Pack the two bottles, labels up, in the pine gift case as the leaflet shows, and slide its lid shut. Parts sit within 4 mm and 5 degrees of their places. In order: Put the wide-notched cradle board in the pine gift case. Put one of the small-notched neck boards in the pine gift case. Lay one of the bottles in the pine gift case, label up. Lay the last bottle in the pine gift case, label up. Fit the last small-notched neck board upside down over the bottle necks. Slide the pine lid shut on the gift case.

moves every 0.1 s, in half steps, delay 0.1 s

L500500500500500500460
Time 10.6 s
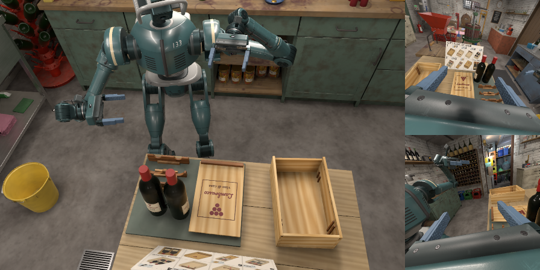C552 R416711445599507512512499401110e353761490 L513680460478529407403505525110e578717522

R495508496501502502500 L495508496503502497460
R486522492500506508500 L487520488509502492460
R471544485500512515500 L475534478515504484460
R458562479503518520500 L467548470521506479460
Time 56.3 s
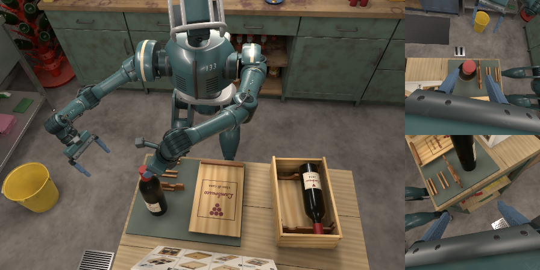C552 R387751410551582474455500411110e361742490 L449714379446582519533500595060e523692424

L469540499
L470540502
L476536505500502500500
L479530506
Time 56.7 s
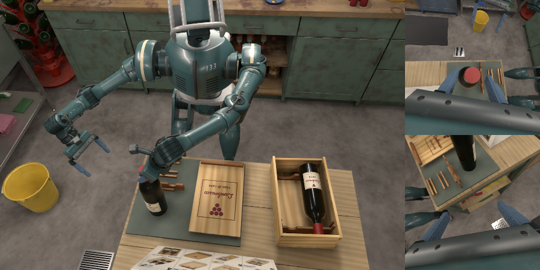C552 R387751410551582474455500411110e361742490 L444721379446582520535500594060e518695425

L486518504
hold
hold
L502500501500500500460
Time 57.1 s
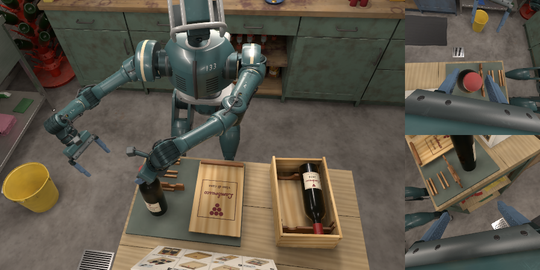C552 R387751410551582474455500411110e361742490 L441725380447582520536500593060e516697425

L502500501500500500460
L500500500500500500460
L500500500500500500460
L500500500500500500462
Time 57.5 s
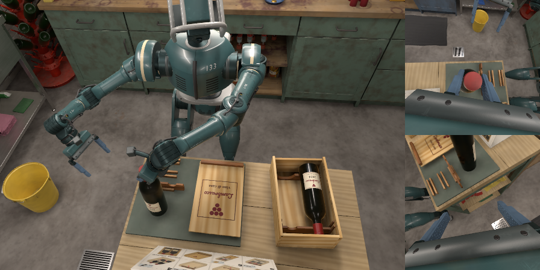C552 R387751410551582474455500411110e361742490 L441725380447582520535500594033e517697425

hold
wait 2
L500494500500492500500
L500490500500484500500
L501486498500476500500
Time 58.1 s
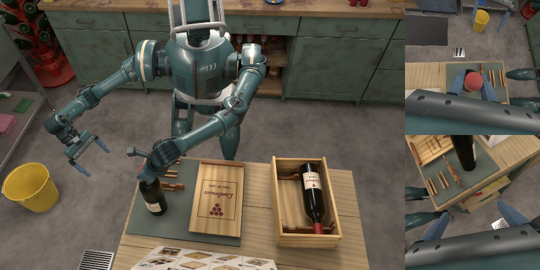C552 R387751410551582474455500411110e361742490 L441725380446582519533500594033e518697425

L499484498500470500500
L501484498498464501500
L501486498497464503500
L503490497499462502500
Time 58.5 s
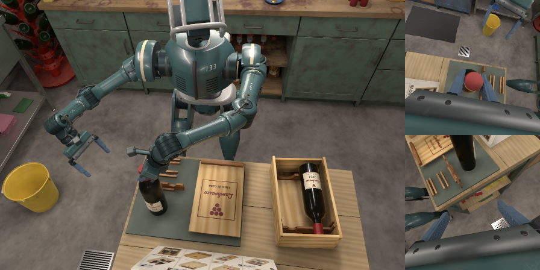C552 R387751410551582474455500411110e361742490 L441724379443582505509501600033e529697422

L503490497500462500500e531476501
L502490499500464500500e525476501
L503490497500464500500
L505486497500462500500
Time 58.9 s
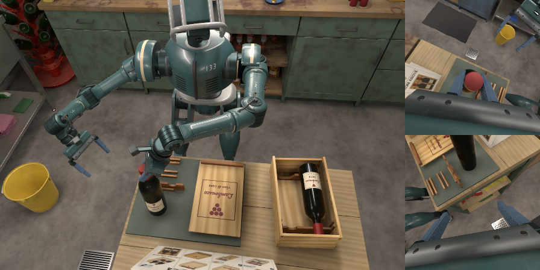C552 R387751410551582474455500411110e361742491 L441723378444582490482500598033e534693422

L505486497498462501500
L505488497498462501500
L505494497498462499500
L504492499500464500500
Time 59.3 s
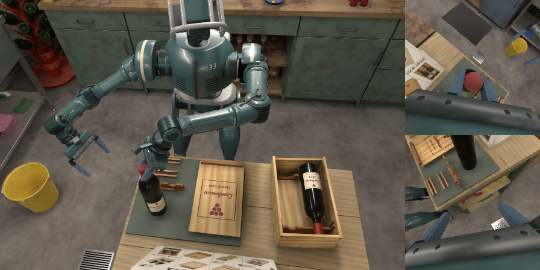C552 R387751410551582474455500411110e361742491 L442722378448582474456500590033e536689423

L504492499500464500500
L504492499500462500500
L504492499498462499500
L504492499498462501500
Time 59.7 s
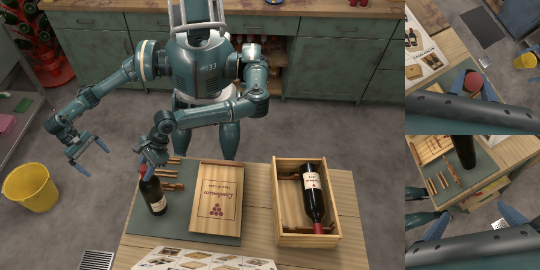C552 R387751410551582474455500411110e361742491 L442722377456582464436500577033e535685424

L504492499498462501500
L506492500498462499500
L506492500498462499500
L504492499498464501500
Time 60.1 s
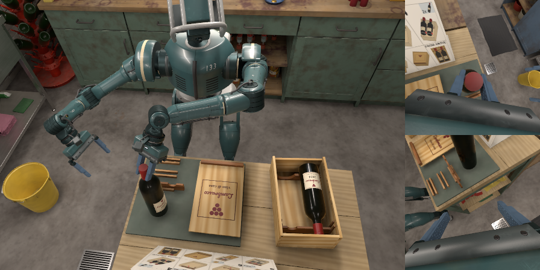C552 R387751410551582474455500411110e361742491 L443722377470582452416500553033e529680427

L504492499498464501500
L506494502498462499500
L505496504498462499500
L504496501498464501500
